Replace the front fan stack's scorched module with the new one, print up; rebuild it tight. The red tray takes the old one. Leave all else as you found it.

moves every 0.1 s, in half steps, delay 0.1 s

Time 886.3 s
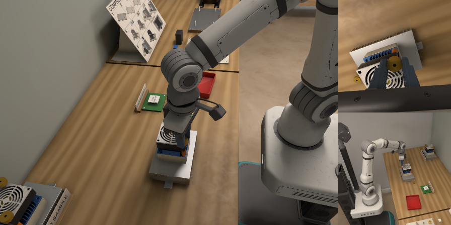C545 R505632352501600500473500404023e585536382

R500500500500468500500
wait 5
R500502500
hold
hold
R500502500500506500510
R500502500500518500500
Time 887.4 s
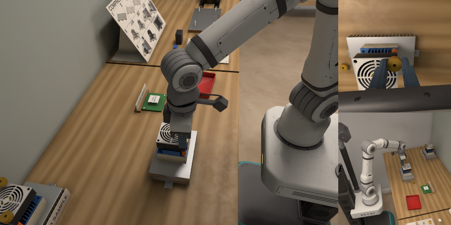C545 R505632352501600500486500401026e585536382

R500502500500552500500
R500500500500588500500
R500498500500608500500
R500498500500612500500
R500498500500612500500
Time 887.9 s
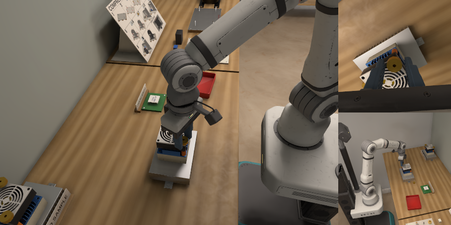C545 R505633352501600500425500433033e585536382

R500500500500612500500
R500500500502612500500
R500500500502612500500
R500500500500612500500
R500500500500614500500
